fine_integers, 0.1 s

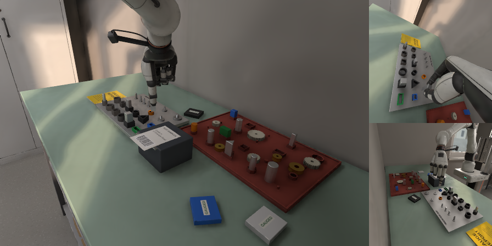R 648 294 115, -1 -1 -100, 52 85 -1, 3, tips 21 48 177, 23 80 178, 9 64 90, -14 60 80, -31 59 73. Base. Camera 278 -319 394, 57 68 -46, 78 -63 3
64814,29439,11502,-8545,-30194,146,252,2115,4826,17661,2269,7973,17844,901,6443,8952,-1401,5996,7977,-3085,5913,7251,0,0,0

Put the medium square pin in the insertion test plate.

62612,33621,11384,-6139,-30720,-4,0,2316,6412,17244,2505,6378,17257,894,6441,8936,-1420,6031,7934,-3029,5910,7251,25,-19,3
